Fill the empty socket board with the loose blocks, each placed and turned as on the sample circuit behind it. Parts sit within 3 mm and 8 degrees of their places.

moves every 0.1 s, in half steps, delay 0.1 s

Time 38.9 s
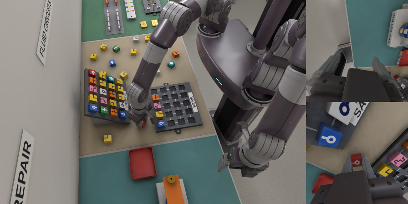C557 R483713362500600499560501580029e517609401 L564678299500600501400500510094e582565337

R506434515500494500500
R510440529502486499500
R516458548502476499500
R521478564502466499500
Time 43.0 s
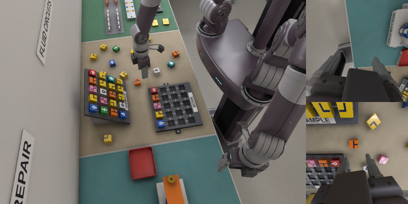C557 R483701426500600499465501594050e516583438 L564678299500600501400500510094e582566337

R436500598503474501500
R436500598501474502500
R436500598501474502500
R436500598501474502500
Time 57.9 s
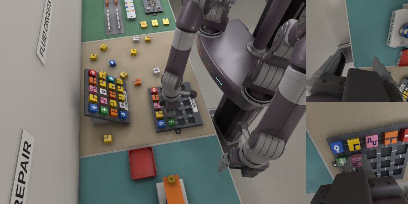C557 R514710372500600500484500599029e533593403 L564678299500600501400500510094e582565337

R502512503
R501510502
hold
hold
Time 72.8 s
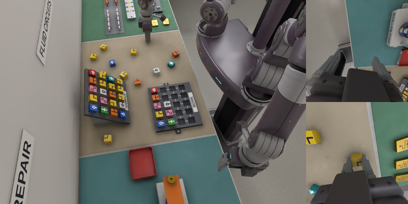C557 R490711498500600500495500600029e514591483 L564678300500600501400500510094e582566337

R511440455500478500500
R518458418500462500500
R523476388499448498500
R528490371497442499500
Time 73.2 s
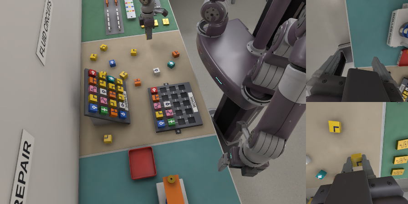C557 R492700486500600501475499597029e520581475 L564678299500600500400500510094e582566337

R529498369497440499500
R530500368497438499500
R530500370497440499500
R529500369497438499500
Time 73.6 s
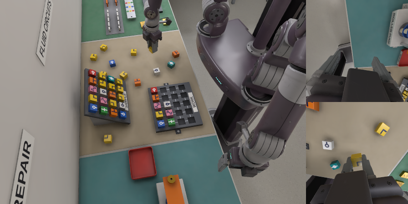C557 R498700459500600502437499577029e523578459 L564678299500600500400500510094e582565337

R530500368497438499500
R530498370497440499500
R530500370496440498500
R529500369496438498500
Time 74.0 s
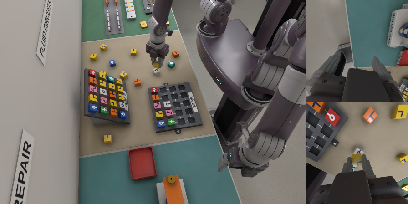C557 R503700432499600502410499543029e526577442 L564678299500600501400500510094e582565337

R530500370495440499500
R529504373495442499500
R527508381497444499500
R522518409497456499500
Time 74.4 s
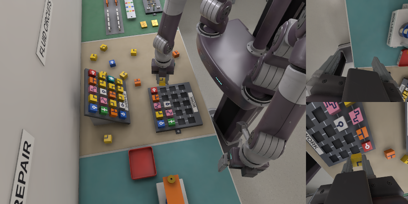C557 R508700405500600501400500502029e530579426 L564678299500600501400500510094e582565337

R514526444497472499500
R507520475
hold
hold
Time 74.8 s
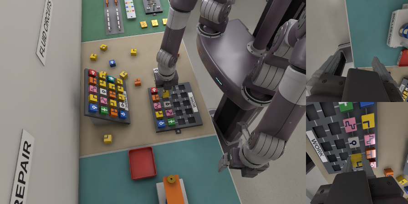C557 R511704394500600501401500485029e531584417 L564678299500600501400500510094e582565337

R501498502
R501502502
R501518502
R501532502
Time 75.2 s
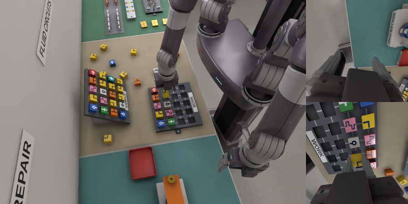C557 R511705394500600500401500485029e531584417 L564678299500600501400500510094e582566337

R501532502
R502522503
R502514503
R502512503
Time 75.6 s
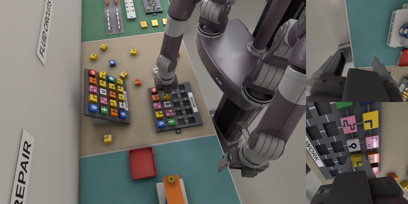C557 R511711394500600500401500485029e528589414 L564678299500600501400500510094e582566337

R501508502
hold
hold
R499502503500498500510
R499502503500498500506
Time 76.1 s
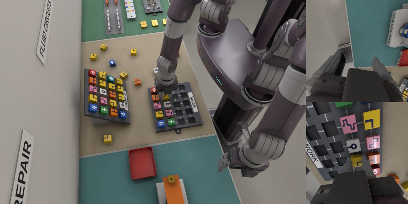C557 R511712394500600500401500485029e528590414 L564678299500600501400500510094e582566337

R501502502500500500500
R501498502
hold
hold
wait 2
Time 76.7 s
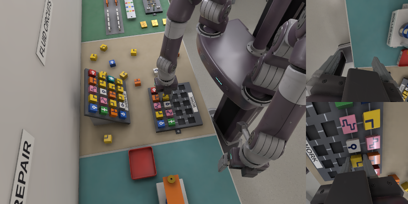C557 R511713394500600500401500484035e528590413 L564678299500600501400500510094e582566337

hold
R500498504
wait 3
R501474502
R498450504500502500500
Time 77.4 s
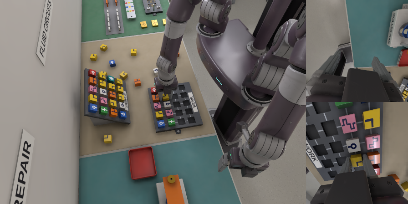C557 R511712395500600500401500484035e528590414 L564678299500600501400500510094e582566337

R485442513497508499500
R466448529496520500515
R435468551496536500500
R409488566493548500500
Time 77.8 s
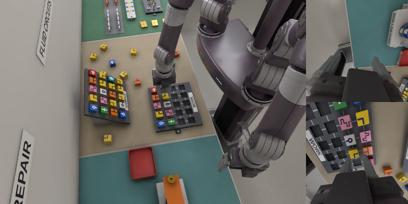C557 R507702397500600499400500491048e529583420 L564678299500600501400500510094e582566337

R396500576493554500500
R395502578494556501500
R395500578493556504500
R394498577494556506500
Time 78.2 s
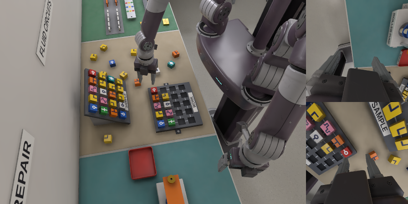C557 R487701412499600493404501528050e519584432 L564678299500600501400500510094e582566337

R394498577494556506500
R393500579494556506500
R392500580495556507500
R393500579496556509500
